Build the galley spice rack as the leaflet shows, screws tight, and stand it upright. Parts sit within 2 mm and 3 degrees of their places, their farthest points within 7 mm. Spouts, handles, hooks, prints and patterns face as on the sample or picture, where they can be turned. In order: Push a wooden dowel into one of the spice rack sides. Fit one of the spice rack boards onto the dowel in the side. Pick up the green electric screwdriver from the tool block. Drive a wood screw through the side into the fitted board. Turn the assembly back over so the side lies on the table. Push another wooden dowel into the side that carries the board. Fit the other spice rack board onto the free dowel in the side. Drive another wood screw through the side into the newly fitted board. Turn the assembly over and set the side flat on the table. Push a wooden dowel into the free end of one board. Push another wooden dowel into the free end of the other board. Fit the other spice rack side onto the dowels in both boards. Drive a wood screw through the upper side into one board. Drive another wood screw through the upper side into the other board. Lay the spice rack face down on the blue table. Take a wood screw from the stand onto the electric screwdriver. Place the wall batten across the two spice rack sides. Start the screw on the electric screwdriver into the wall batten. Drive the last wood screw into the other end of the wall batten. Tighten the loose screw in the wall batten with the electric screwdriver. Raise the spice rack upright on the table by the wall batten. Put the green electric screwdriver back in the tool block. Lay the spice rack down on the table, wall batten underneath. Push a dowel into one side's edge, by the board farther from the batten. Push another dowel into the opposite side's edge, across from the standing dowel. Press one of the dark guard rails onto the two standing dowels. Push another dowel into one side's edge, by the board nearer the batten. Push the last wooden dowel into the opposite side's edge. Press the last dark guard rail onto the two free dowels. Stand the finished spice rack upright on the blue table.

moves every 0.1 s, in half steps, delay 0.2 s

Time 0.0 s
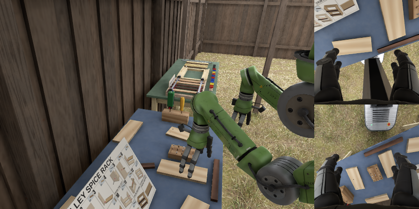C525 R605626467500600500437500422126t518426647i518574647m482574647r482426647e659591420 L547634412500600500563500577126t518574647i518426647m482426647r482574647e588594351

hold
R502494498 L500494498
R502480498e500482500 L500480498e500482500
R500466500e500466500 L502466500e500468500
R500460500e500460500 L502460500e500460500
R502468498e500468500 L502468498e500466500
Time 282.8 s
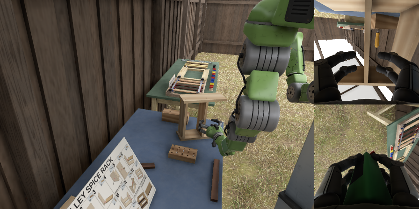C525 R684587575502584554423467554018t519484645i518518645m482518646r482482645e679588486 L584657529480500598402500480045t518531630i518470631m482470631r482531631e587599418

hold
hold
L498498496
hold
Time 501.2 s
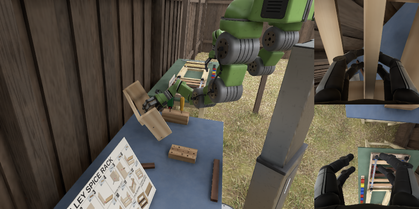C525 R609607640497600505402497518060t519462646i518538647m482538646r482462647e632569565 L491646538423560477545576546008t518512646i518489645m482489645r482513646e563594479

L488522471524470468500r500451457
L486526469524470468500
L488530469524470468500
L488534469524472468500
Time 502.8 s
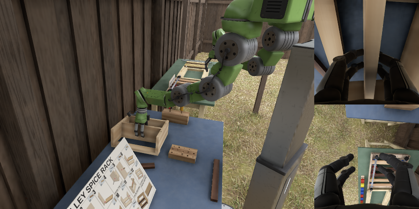C525 R609607639498600505402497518060t519462646i518538647m482538646r482462647e632569565 L484678521498600493525508596008t518512646i518489645m482489645r482512646e539590475

hold
hold
hold
L502502498t500479489i500529484m500529484r500470482
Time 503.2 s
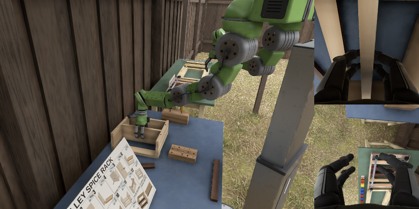C525 R609607639497600505402497518060t519462646i518538647m482538646r482462647e632569565 L485680521498600494525507597008t518512646i518488646m482488645r482512645e538590475

L502500498t500501500i500501500m500501500r500499500
Li500499500m500499500r500501500
L502500496t500501500i500499500m500499500r500501500
Lt500501500i500499500m500499500r500501500
Lt500502500i500499500m500499500r500501500
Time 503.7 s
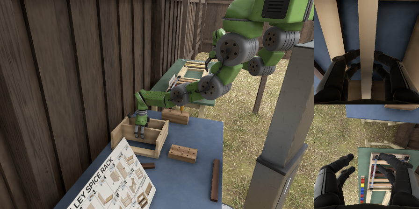C525 R610607639497600505402496518060t519462646i518538647m482538646r482462647e632569565 L485680522498600493525507597012t518514646i518486646m482487646r482514646e538590475

Lt500509500i500491500m500491500r500508500
Lt500512500i500489500m500488500r500512500
Lt500509500m500490500r500510500
Lt500504500i500495500m500495500r500505500
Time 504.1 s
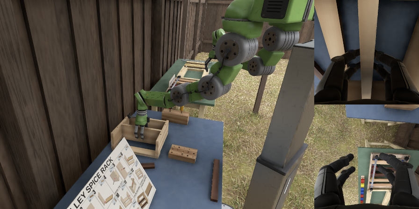C525 R609607639497600505402497518060t519462646i518538647m482538646r482462647e632569565 L485680521498600493525507596017t518517646i518484646m482484646r482517646e538590475

hold
Lt500504502i500495502m500495502r500505502
Lt500519504i500481504m500481504r500519504
Lt500532504i500464503m500464503r500535503
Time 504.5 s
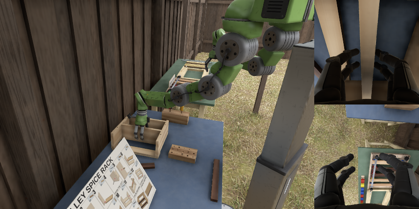C525 R610607639497600505402497518060t519462646i518538647m482538646r482462647e632569565 L485680521498600493525507596036t518526646i518474646m482475646r482526646e538590475

Lt500538500i500458499m500458499r500541499
Lt500531496i500468496m500468496r500532496
hold
hold
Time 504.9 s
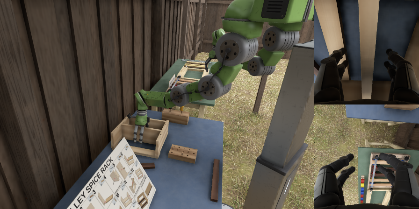C525 R609607639497600505402497518060t519462646i518538647m482538646r482462647e632569565 L485680521498600493525507596097t518556651i518443651m482443651r482556650e538590475

hold
hold
L502482498
L502464500
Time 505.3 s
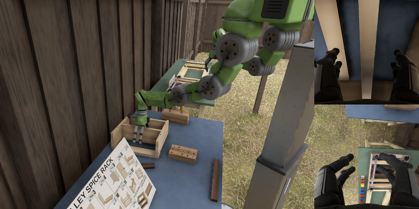C525 R610607639497600505402497518060t519462646i518538647m482538646r482462647e632569565 L485680521498600493525507596126t518574647i518426647m482427647r482574647e538590475

L502446502
L502434502
L502420502
L502416502
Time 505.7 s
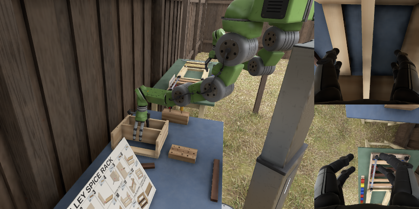C525 R609607639497600505402497518060t519462646i518538647m482538646r482462647e632569565 L485672522498600493525507596126t518574646i518426647m482427647r482574647e540589474

L502422494502504498500
L501434484502508496500
L504448478502506496500
L508458479
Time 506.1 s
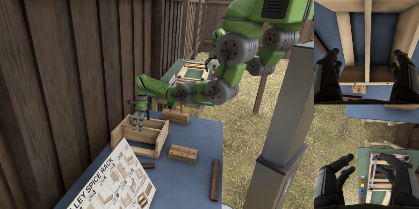C525 R610607639497600505402497518060t519462646i518538647m482538646r482462647e632569565 L485656522498600495527506596126t518574646i518426647m482426647r482574646e542586472

L513470485498496500500
L513476493496492502500
L510488497
hold
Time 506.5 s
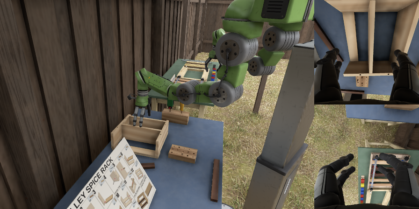C525 R609607639497600505402497518060t519462646i518538647m482538646r482462647e632569565 L487648518498600495527506596126t518574646i518426647m482426647r482574646e544584469

hold
hold
B501500499
B507497489
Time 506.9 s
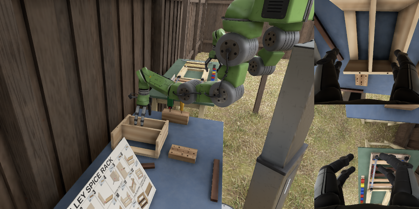C525 R610607639497600505402497518060t519462646i518538647m482538646r482462647e632569566 L488647519498600494526507596126t518574646i518426647m482426647r482574646e545584469

B518491472
B528486455
B533483448
B530485453
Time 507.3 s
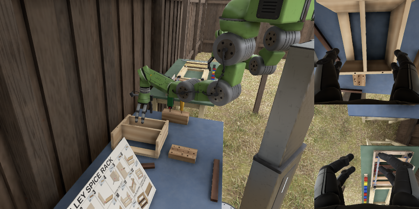C525 R617605643498600506403497523060t519462646i518538647m482538646r482462647e634569569 L489646529498600495531506595126t518574646i518426647m482426647r482574646e544584475

B521490468
hold
hold
hold
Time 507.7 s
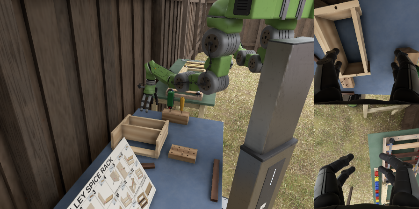C525 R637609660498600504406497535060t519462646i518538647m482538646r482462647e645569580 L496648561497600493542508591126t518574646i518426647m482426647r482574646e543583499

L499496484
hold
hold
hold
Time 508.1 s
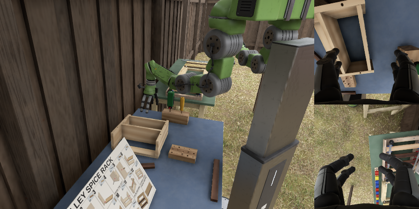C525 R636605653498600506406496534060t519462646i518538647m482538646r482462647e646569579 L496646554497600495541506591126t518574646i518426647m482426647r482574646e544584498

hold
hold
hold
L507496485500506500500t500498500i500501500m500501500r500499500
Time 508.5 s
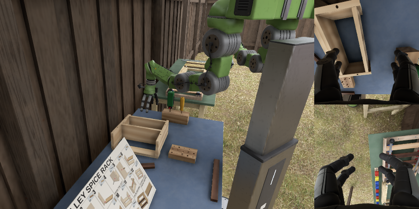C525 R636608657498600505406497534060t519462646i518538647m482538646r482462647e646569580 L496647559497600493541507591126t518574646i518426647m482426647r482574646e544583499

R498496496 L515500487496512498500t500493500i500506500m500507500r500493500
L523506488492518497500t500488500i500512500m500512500r500488500
L529510488490524497500t500489500i500511500m500511500r500488500
L537512481490528497500t500491500i500511500m500511500r500489500
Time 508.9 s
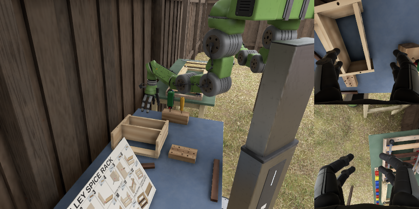C525 R636606655498600506406496534060t519462646i518538647m482538646r482462647e646569579 L498647555497600492547508588123t518569647i518430647m482431647r482570647e545584498

L542512473490532497500t500494500i500511500m500511500r500489500
L548512466488536497500t500495500i500511500m500511500r500489500
L551514464486540497500t500495500i500511500m500511500r500489500
L553518462486542495500t500494500i500511498m500511497r500489497
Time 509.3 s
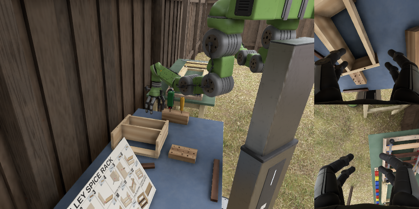C525 R636607656498600505406497534060t519462646i518538647m482538646r482462647e646569580 L506650552497599485565513575097t518558647i518445647m482445647r482555647e549586496

L553520462484544495500t500492500i500511494m500511493r500488493
L555522464484544495500t500491500i500512489m500512488r500488488
L555522464486544497500t500491498i500512486m500512487r500488487
L557520460486544497500t500491494i500511489m500511490r500489490
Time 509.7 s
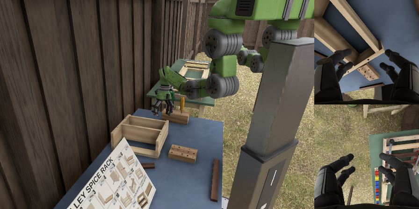C525 R636607656498600505406497534060t519462646i518538647m482538646r482462647e646569580 L516653544494597477583518553079t518551647i518457645m482457644r482542644e556588490

L555520456486546497500t500491491i500510494m500511495r500490495e531520462
L552520452488546495500t500491488i500510498m500510498r500491498e529522456
Re498500502 L550520448490544495500t500489489i500511499m500511499r500489499e526520448
L544518444491544493500t500491493i500506500m500505500r500495500
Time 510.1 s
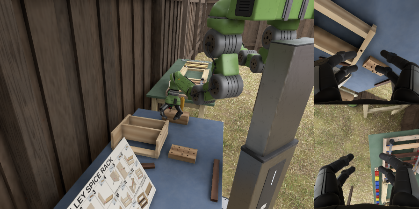C525 R636607656498600505406497534060t519462646i518538647m482538646r482462647e646569580 L529658535485594470597520516049t518538640i518472631m482473631r482527631e563592482

L539518439493546490500t500492497i500505500m500505500r500495500
L533516433493546488500t500493499i500503500m500503500r500497500
L529516428495544488500t500494500
L526516424497544486500t500495500i500502500
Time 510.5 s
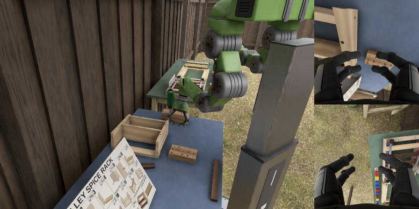C525 R636607656498600505406497534060t519462646i518538647m482538646r482462647e646569580 L537661525480593470598516487031t518528631i518480631m482480631r482520631e568596469

L524518420499544484500t500495500
L522518422499544484500t500498500
L520520422499544486500t500497498i500506498m500506498r500494498
L519520428501544488500t500498500i500500499m500501500r500499500
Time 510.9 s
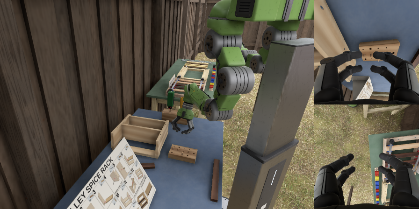C525 R636607656498600505406497534060t519462646i518538647m482538646r482462647e646569580 L543665510480595475589507455022t518521631i518483631m482483631r482517630e572596451

L517518433501542490500t500497498i500504498m500504498r500496498
L516516443501538492500t500499501i500497501m500497501r500503501
L512516453502532494500
L509514465504528494500t500500501
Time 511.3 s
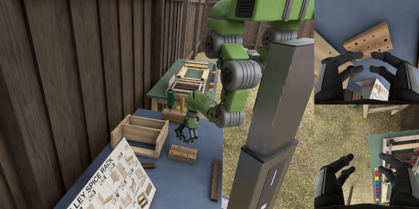C525 R636607656498600505406497534060t519462646i518538647m482538646r482462647e645569580 L547669494482597482568499427015t518517630i518486629m482486629r482514629e577593434

L506510475504526496500
L505508486504520498500
L503510490504516498500
L502514494
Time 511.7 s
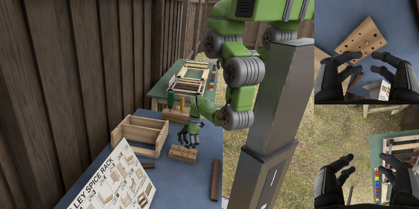C525 R636607656498600505406497534060t519462646i518538647m482538646r482462647e645569580 L549672488482598487553499416018t518517631i518483631m482483631r482517630e581590424

L500516496
L500510498
L500504498
hold
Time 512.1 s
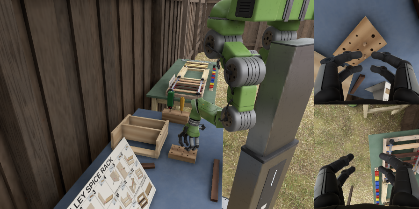C525 R636607656498600505406497534060t519462646i518538647m482538646r482462647e645569580 L549675487482598490547499412018t518517631i518483631m482483631r482517630e583590423

Le501546488
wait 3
L500500500
Le499546490
hold
hold
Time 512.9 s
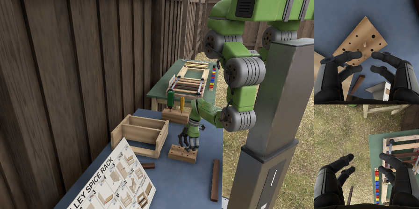C525 R636607656498600505406497534060t519462646i518538647m482538646r482462647e645569580 L549675487482598490547499412018t518517631i518483631m482483631r482517630e582590423

L502518502
L502530504
L500534506
L500530502
L500524502
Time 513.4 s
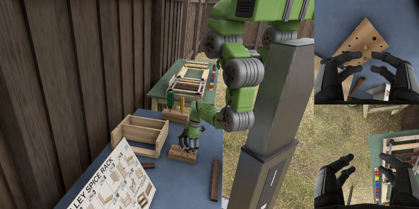C525 R636607656498600505406497534060t519462646i518538647m482538646r482462647e645569580 L549678488482598490547499412018t518517631i518483631m482483631r482517630e581592424

L500516500
L500510498
Le501526490
Le499524488
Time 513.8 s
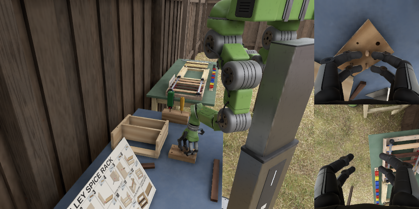C525 R636607656498600505406497534060t519462646i518538647m482538646r482462647e645569580 L549683489482598490547499412018t518517631i518483631m482483631r482517630e580594426

Le499522492
hold
hold
L500496498500502502500t500496500i500503500m500503500r500497500
L500494498t500494500i500505500m500505500r500495500
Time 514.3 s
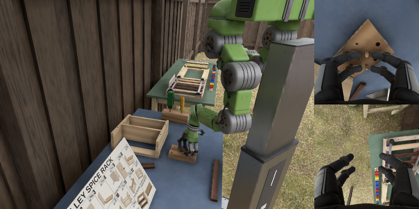C525 R636607656498600505406497534060t519462646i518538647m482538646r482462647e645569580 L549684488482598490547499412018t518517631i518483631m482483631r482517630e581595426

Li500505500
Lt500496500i500505500m500505500r500495500
Lt500497500i500505500m500505500r500495500
Lt500497500i500505500m500505500r500495500
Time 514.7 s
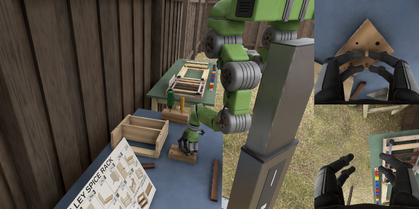C525 R636607656498600505406497534060t519462646i518538647m482538646r482462647e645569580 L549683488481598490547500412008t518511631i518487631m482487631r482513630e580594425

Lt500502500i500500499m500505500r500495500
Li500500499m500505500r500495500
Lt500499498i500503498m500502499r500499499
Lt500495498i500507497m500504497r500496497
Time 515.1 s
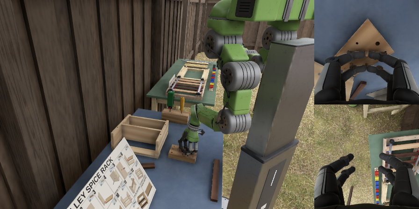C525 R636607656498600505406497534060t519462646i518538647m482538646r482462647e645569580 L549683489481598490547500412005t518510631i518490631m482492631r482508631e580594425

Lt500494498i500508497m500505496r500495496
Lt500495498
Li500507497
hold
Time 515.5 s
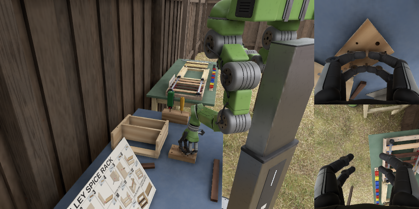C525 R636607656498600505406497534060t519462646i518538647m482538646r482462647e645569580 L549683488481598490547500412003t518510631i518491630m482494630r482506630e580594425

L500498498
L500496498
hold
hold
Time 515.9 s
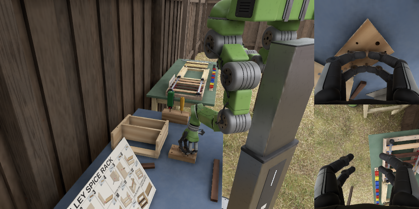C525 R636607656498600505406497534060t519462646i518538647m482538646r482462647e645569580 L549683488481598490547500412003t518510631i518491631m482494630r482506629e580594425

hold
hold
L500496498e504506496
L500494498502498500500
L500490498
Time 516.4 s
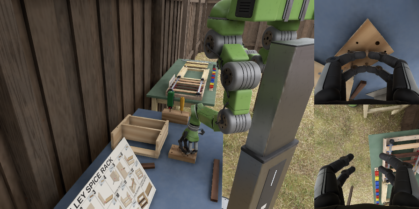C525 R636607656498600505406497534060t519462646i518538647m482538646r482462647e645569580 L549683488481598490547500412003t518510631i518491631m482494630r482506629e580594425

L500486498
L500484498
L500484498
L500484496
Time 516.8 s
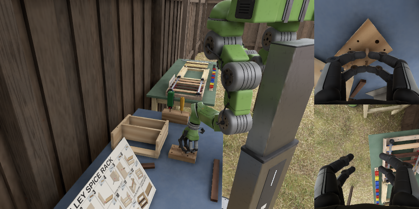C525 R636607656498600505406497534060t519462646i518538647m482538646r482462647e645569580 L549681489482598491547501412003t518510631i518491631m482494630r482506629e581594424

L500484498
hold
L500496498
hold
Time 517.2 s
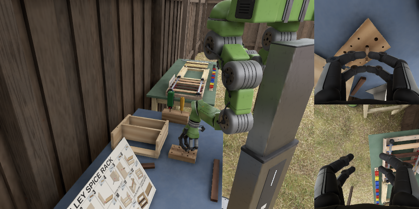C525 R636607656498600505406497534060t519462646i518538647m482538646r482462647e645569580 L549677489481598491547501412003t518510631i518491631m482494630r482506629e581593423

hold
L500482498498500500500
L498464502496502500500e496502502
L489456519488506505500
L477458538483512507500m500504498r500496498
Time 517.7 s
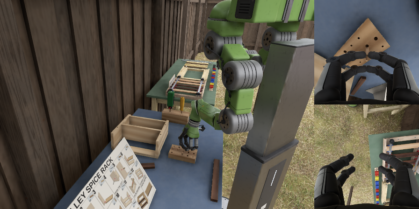C525 R636607656498600505406497534060t519462646i518538647m482538646r482462647e645569580 L549676488482598490547500412003t518510631i518491631m482494630r482506629e581593423

L463456563477514510500
L452454582477514512500t500497498
L445450596479516514500
L441452599481516513500
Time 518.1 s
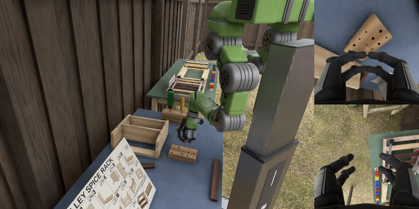C525 R636607656498600505406497534060t519462646i518538647m482538646r482462647e645569580 L546668494477596483542494410003t518510631i518491631m482494630r482506629e576597433

L437454597483516511500
L433456591485516509500
L422460586488516507500
L412468577492516503500
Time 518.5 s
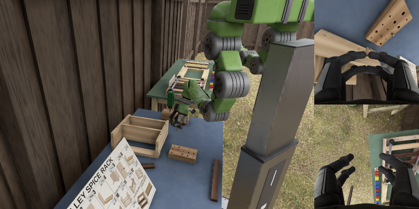C525 R636607656498600505406497534060t519462646i518538647m482538646r482462647e645569580 L532657516465589471532482407003t518510631i518491631m482494630r482506629e571600459

R500498496 L401476568496518498500
L392482556500518494500
L385490545503518492500
L382496535507518489500
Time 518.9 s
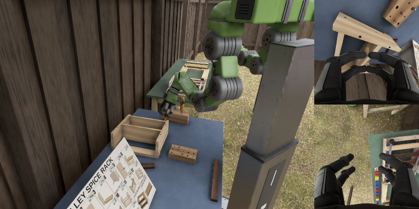C525 R636607656498600505406496534060t519462646i518538647m482538646r482462647e646570580 L514650534460586468521475405003t518510631i518491631m482494630r482506629e564600480

L380500527511518489500
L377502523513518489500
L379506523513520487500
L381506523513520487500
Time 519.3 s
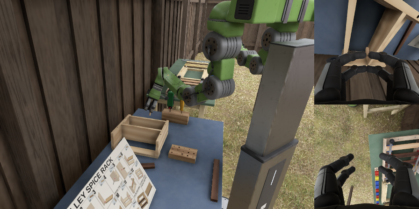C525 R636607656498600505406497534060t519462646i518538647m482538646r482462647e646570580 L489648543464590476507477403003t518510631i518492631m482494630r482506629e552598492

L393508520513518489500
L407512515513518489500
L423516512513518489500
L440522507511516489500
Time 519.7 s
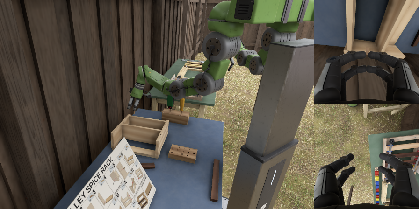C525 R636607656498600505406497534060t519462646i518538647m482538646r482462647e646570580 L465650549471595487493484402003t518510631i518492631m482494630r482506629e536591500

L466528503508510493500
L488528499506506496500
L500518498
hold
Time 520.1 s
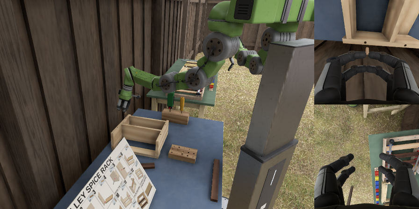C525 R636607656498600505406497534060t519462646i518538647m482538646r482462647e646570580 L452654551478597495481491402003t518510631i518492631m482494630r482506629e524585503

hold
hold
hold
hold
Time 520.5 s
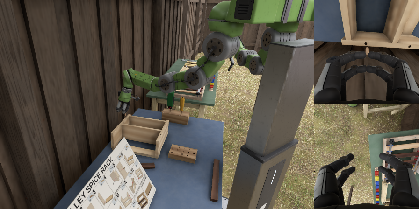C525 R636607656498600505406497534060t519462646i518538647m482538646r482462647e646570580 L452656551478598497480493402003t518510631i518492631m482494630r482506629e524586503

L502506498
L504510498
L504510498
L504510500
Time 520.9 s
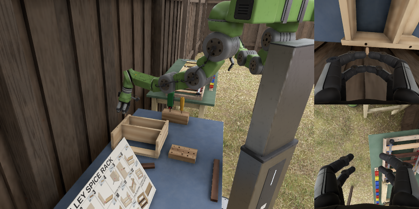C525 R636607656498600505406497534060t519462646i518538647m482538646r482462647e646570580 L452657551478598497480493402003t518510631i518492631m482494630r482506629e524586503

L504510500
L502508500
hold
hold
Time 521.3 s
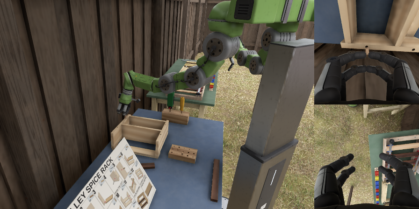C525 R636607656498600505406497534060t519462646i518538647m482538646r482462647e646570580 L452660552478598497480493402003t518510631i518492631m482494630r482506629e524586503

hold
hold
hold
L504496498
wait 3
L500500496
